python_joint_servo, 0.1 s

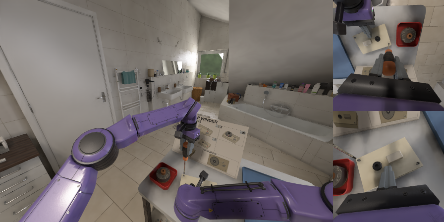R joints 107 19 69 116 25 108 86, 488 -41 56, 64 -22 -74, -32 -95 0, 0. L joints 118 7 74 57 80 117 156, 570 25 222, 0 0 -100, 54 84 0, 29. Torso joints 687. Base. Camera 138 21 591, 90 21 -38, 23 -97 0
right.servo_j([1.859, 0.323, 1.203, 2.029, 0.428, 1.878, 1.493])
right.gripper.move(0.000)
left.servo_j([2.064, 0.123, 1.290, 1.003, 1.404, 2.050, 2.722])
left.gripper.move(0.029)
torso.move(0.687)
base.move(0.000, 0.000, 0.000)

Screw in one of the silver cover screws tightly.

right.servo_j([1.839, 0.321, 1.196, 2.016, 0.428, 1.864, 1.495])
left.servo_j([2.043, 0.131, 1.297, 1.017, 1.395, 2.031, 2.879])
left.gripper.move(0.000)
